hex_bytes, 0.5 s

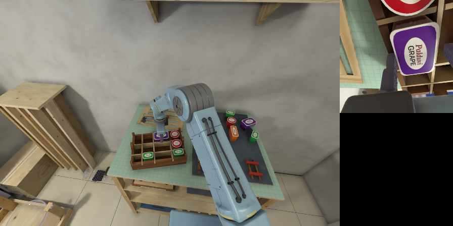R -53 655 554, 0 100 0, 13 0 -99, 64. Camera 740, 0 68 73, 100 0 0

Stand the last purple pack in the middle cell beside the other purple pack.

A227CB54680581A7C51E1
